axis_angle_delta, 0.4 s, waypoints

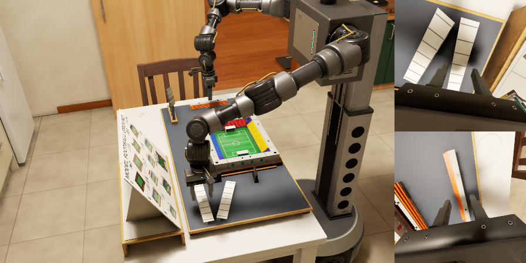R 476 -330 101, 0 0 -100, 0 -100 0, 44. L 655 372 84, 0 0 -100, 100 0 0, 54. Base. Camera 816 1438 1090, -12 -82 -56, -98 19 -6

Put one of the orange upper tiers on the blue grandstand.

right position: 0.0 0.0 -0.8; rotation: -0.31 -0.22 0.93 0.2
left position: -0.1 0.0 0.1
base: 0.0 0.0 -0.1
